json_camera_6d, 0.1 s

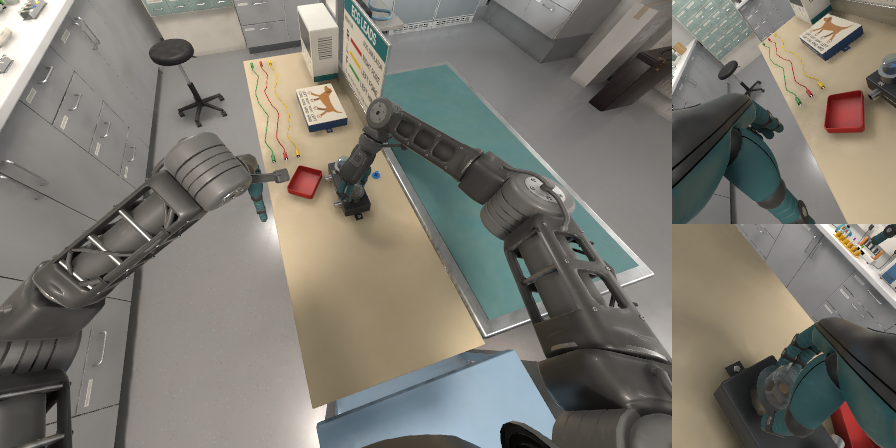R 56 -101 684, -1 46 89, -71 62 -33, 52, tips 16 13 124, 24 79 125, 6 79 125, -10 43 55. L -171 -66 500, 0 46 89, 29 85 -44, 96, tips 15 12 123, 21 -106 124, 4 -106 125, -13 -107 122. Camera 625, 0 -46 -89
{"right": {"position": [0.056, -0.101, 0.684], "rotation": [0.705, 0.631, -0.325, -0.709, 0.622, -0.332], "gripper": 0.052, "thumb": [0.016, 0.013, 0.124], "index": [0.024, 0.079, 0.125], "middle": [0.006, 0.079, 0.125], "ring": [-0.010, 0.043, 0.055]}, "left": {"position": [-0.171, -0.066, 0.500], "rotation": [0.958, -0.254, 0.134, 0.288, 0.849, -0.444], "gripper": 0.096, "thumb": [0.015, 0.012, 0.123], "index": [0.021, -0.106, 0.124], "middle": [0.004, -0.106, 0.125], "ring": [-0.013, -0.107, 0.122]}}

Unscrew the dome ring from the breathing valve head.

{"right": {"position": [0.057, -0.098, 0.686], "rotation": [0.729, 0.606, -0.318, -0.685, 0.647, -0.334], "gripper": 0.054, "thumb": [0.016, 0.011, 0.124], "index": [0.024, 0.082, 0.125], "middle": [0.006, 0.082, 0.125], "ring": [-0.010, 0.043, 0.056]}, "left": {"position": [-0.170, -0.065, 0.500], "rotation": [0.958, -0.255, 0.133, 0.287, 0.848, -0.445], "gripper": 0.096, "thumb": [0.015, 0.012, 0.123], "index": [0.021, -0.106, 0.124], "middle": [0.004, -0.106, 0.125], "ring": [-0.013, -0.107, 0.122]}}
